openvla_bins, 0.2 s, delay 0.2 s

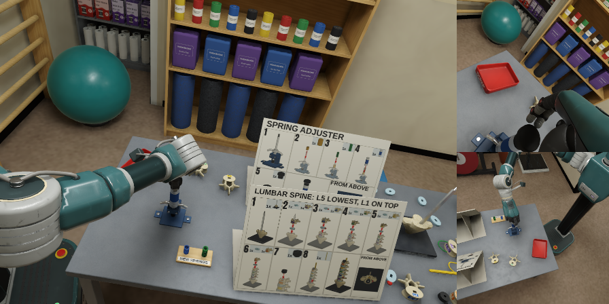R -145 74 872, -16 72 68, -8 -69 72, 42, tips 15 18 124, 24 75 126, 7 75 125, -10 40 66, -21 39 60. Base. Camera 846, 16 -72 -67

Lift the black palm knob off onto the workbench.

128 129 128 128 130 131 95 128 131 128 128 124 127 128 125 128 128 128 128 128 128 128 128 128 128
